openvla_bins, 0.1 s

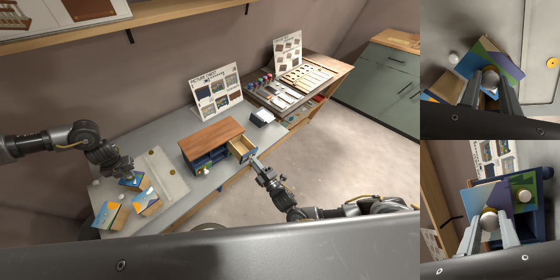R 208 100 705, -47 -72 51, 0 58 82, 26. L -379 165 672, 0 59 81, 93 -29 22, 26. Base. Camera 796, 0 -59 -81

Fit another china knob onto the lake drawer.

126 124 131 129 127 126 1 128 129 128 128 141 145 0 128 128 128
